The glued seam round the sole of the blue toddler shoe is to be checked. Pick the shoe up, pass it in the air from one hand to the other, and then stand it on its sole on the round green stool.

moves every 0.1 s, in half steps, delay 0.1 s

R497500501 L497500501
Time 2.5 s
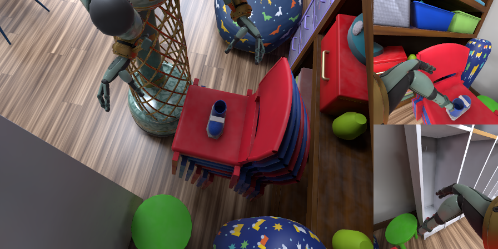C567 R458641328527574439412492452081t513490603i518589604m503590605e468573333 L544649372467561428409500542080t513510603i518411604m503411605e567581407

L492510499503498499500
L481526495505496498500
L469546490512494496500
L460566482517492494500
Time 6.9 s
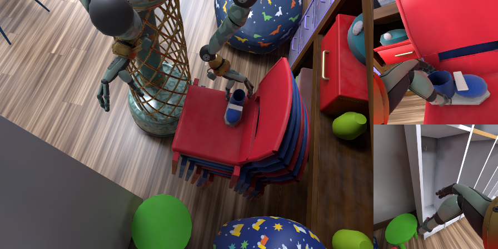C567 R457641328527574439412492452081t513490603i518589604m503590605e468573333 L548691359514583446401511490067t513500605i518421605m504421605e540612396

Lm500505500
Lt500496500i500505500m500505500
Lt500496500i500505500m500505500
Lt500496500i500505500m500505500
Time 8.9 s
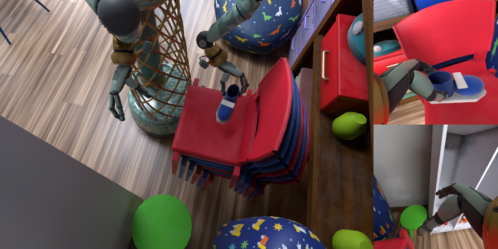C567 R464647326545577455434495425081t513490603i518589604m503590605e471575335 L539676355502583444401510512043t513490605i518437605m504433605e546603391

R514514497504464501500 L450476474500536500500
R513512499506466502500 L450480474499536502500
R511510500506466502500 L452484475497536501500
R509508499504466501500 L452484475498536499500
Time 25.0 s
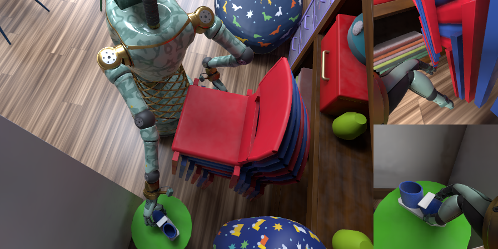C567 R473754256543582463433502425041t514513605i518565605m504568605e463687335 L540768399482587454407500536080t513507604i518414605m503414605e560696411

hold
R499500502
R499500504501500498500
hold
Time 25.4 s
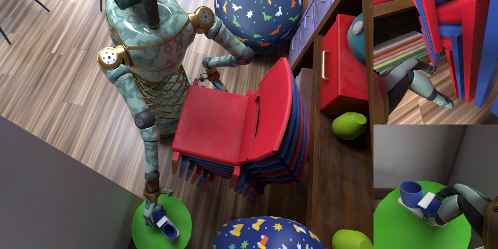C567 R473754256543582463433502425041t514513605i519565605m504568605e463686335 L540768398482587454407500536080t513507604i518414605m503414605e560696411

hold
R497500503t501523495i498485497m500490498
R496500505t500507499i499496499m500497499
Rt500499500i500501500m500501500
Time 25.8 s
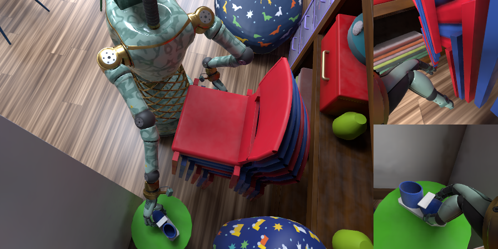C567 R472754256544582463433502425041t514513605i518565605m504568605e463686335 L540768398482587454407500536080t513507604i518414605m503414605e560696411

Rt500498500i501502500m500503500
Rt500498500i500502500m500504500
Rt500496500i500503500m500504500
R497500503t499487499i499512500m500512500
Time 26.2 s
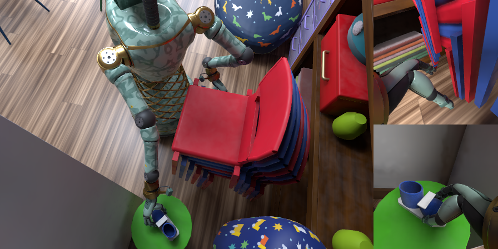C567 R472754257544582463433502425048t514509605i519568605m504571605e464685335 L540768399482587454407500536080t513507604i518414605m503414605e560696411

R495498502t499481498i499519499m500517500
R494486504t499486499i499512500m499512500
R491476507t499494500i500506499m499503499
R483464515
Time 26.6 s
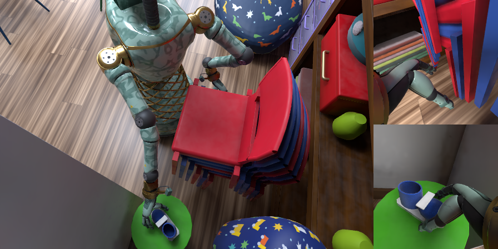C567 R471753257544582463433502425081t513493604i518586605m504587606e464683334 L540768398482587454407500536080t513507604i518414605m503414605e560696411

R477454521
R475440525
R477430525t500501500
R485434522
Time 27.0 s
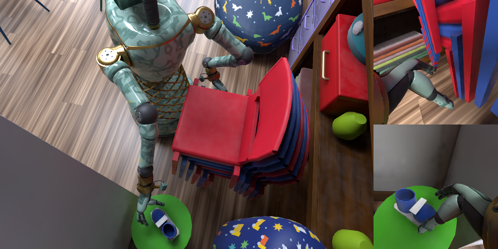C567 R467743261544582463433502425081t512492604i518586605m503585605e467668333 L540768398482587454407500536080t513507604i518414605m503414605e560696411

R493442517
R498454510
R500468506
R500484504
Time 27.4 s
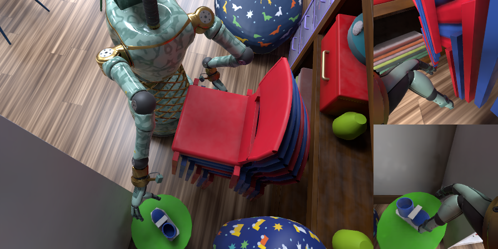C567 R465730265544582463434502425080t513493604i518586605m503585605e468654334 L540768399482587454407500536080t513507604i518414605m503414605e560696411

hold
hold
hold
R498500499
hold
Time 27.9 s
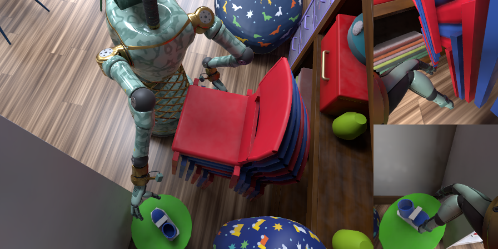C567 R466728265544582463433502425080t513493604i518586605m503585605e468652335 L540768398482587454407500536080t513507604i518414605m503414605e560696411

hold
hold
hold
hold
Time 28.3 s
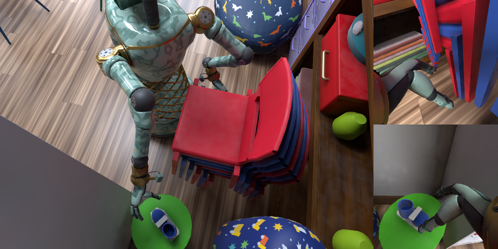C567 R466728265544582463433502425080t513493604i518586605m503585605e468652335 L540768398482587454407500536080t513507604i518414605m503414605e560696411

hold
hold
hold
hold
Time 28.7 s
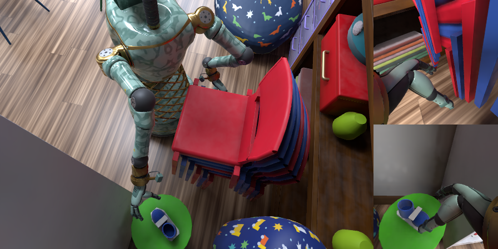C567 R466728265544582463433502425080t513493604i518586605m503585605e468652335 L540768398482587454407500536080t513507604i518414605m503414605e560696411

done
